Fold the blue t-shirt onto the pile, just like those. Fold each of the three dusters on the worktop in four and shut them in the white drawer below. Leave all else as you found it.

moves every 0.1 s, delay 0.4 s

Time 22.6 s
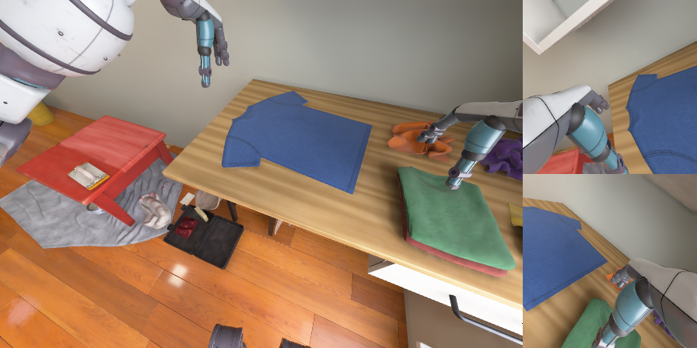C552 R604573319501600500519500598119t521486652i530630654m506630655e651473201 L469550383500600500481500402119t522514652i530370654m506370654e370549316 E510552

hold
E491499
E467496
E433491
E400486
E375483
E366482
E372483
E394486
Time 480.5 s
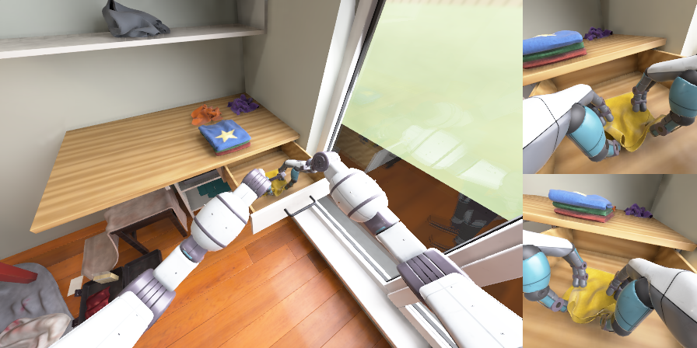C546 R531665396465593485461500592043t521526653i530589655m506589654e607623277 L508665386535593514539500408043t521474653i530411654m506411654e423641271 E500546

R504500489 L505500489498500499500e499501498
R503500494499499499500 L503500493499500499500
hold
R500499500499500500500
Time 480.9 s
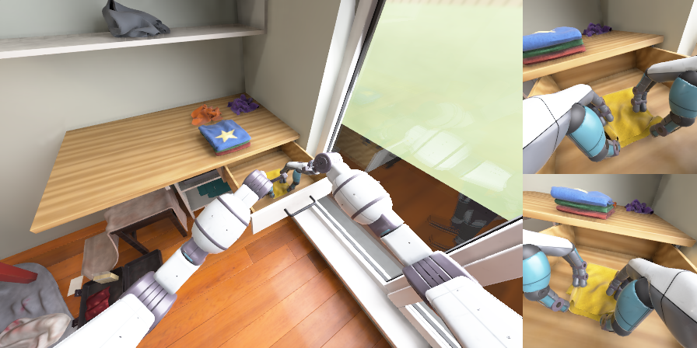C546 R533665391467593482461504592043t521526653i530589655m506589654e610623275 L510665382536593511539496408043t521474653i530411654m506411654e424642269 E500546

R500500500
hold
hold
hold
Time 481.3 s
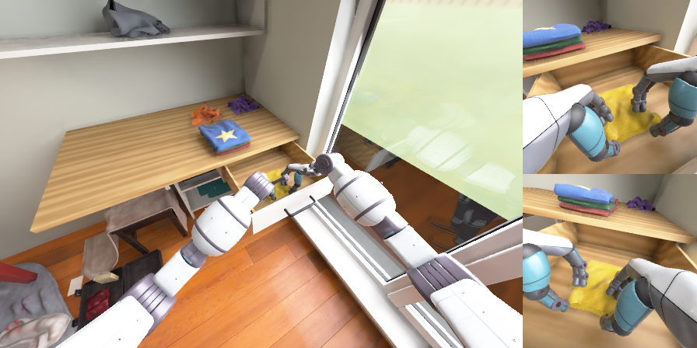C546 R534665389468593480460506592043t521526653i530589655m506589654e611623274 L512665379537592509539494408043t521474653i530411654m506411654e423642269 E500546

R500493501501500500500t500497500i500503500m500503500 L499493501500500501500t500504500i500496500m500496500
R499485502502500500500t500494500i500506500m500506500 L498485501
R499479503503500500500e506493503 L498479502501500502500t500503500
R498478504503500500500 L497478502502500503500
R498475505503500500500 L496475503502500503500
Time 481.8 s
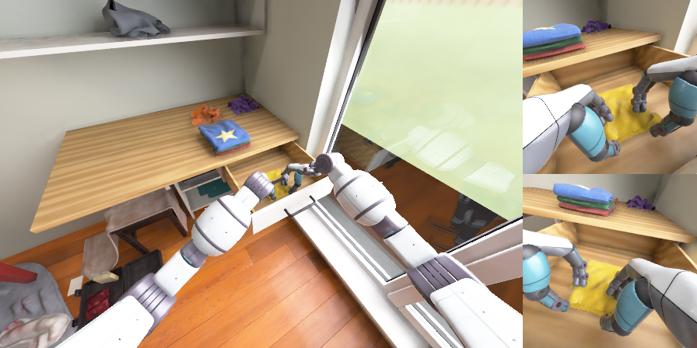C546 R534665388468593479461507592043t521526653i530589655m506589654e611623274 L512665379537592509539493408043t521474653i530411654m506411654e423642268 E500546

R497473505503500500500 L495473503502500503500
R496471506504500500500 L493471503502500503500e495492512
R495469507504501500500 L491469502503501503500e491490513
R494466509505502500500 L488466502505503504500
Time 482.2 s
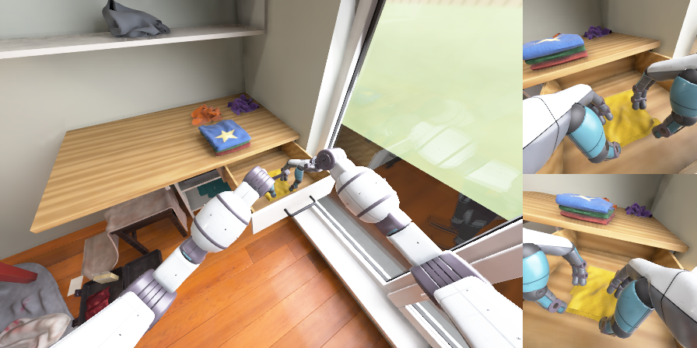C546 R534658390469593483461504592054t521521653i530595655m506595654e613620275 L511658380535593511539496408050t521477653i530407654m506407654e423641271 E500546

R492464510506503499500 L484464501507504506500
R490462510507504499500 L477461500507505506500
R488461511507504499500 L474460498507506506500e471486506
R487461513507504499500 L470461497508506506500e466484504
